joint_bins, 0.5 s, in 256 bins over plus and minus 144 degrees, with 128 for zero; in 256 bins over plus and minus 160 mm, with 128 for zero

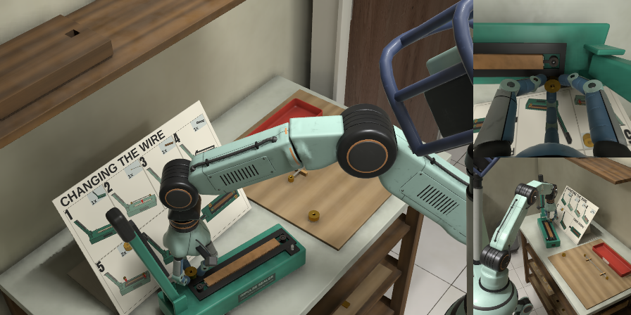R joints -38 35 69 -7 66 -7, 465 370 83, 0 2 -100, 68 73 1, 21, tips 0 -19 146, 16 11 146, -16 8 146. Torso joints 151. Base. Camera -242 953 1214, 51 -54 -67, -75 -66 -4

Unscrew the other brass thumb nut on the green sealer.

128 128 127 128 129 75 11 128 130 127 126 126 126 131 127 125 128 128 128 128
